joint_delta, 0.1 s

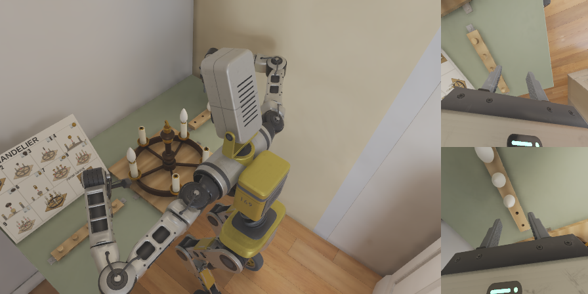R joints 120 63 -123 90 -77 84 124, 459 -389 156, 0 0 -100, -98 20 0, 56. L joints 105 96 -90 129 -81 103 -89, 280 380 180, 0 0 -100, -84 55 0, 53. Torso joints 331. Base. Camera -285 627 1147, 36 -57 -74, -79 -61 8

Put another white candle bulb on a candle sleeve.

R469503497464493475447500 B500500500
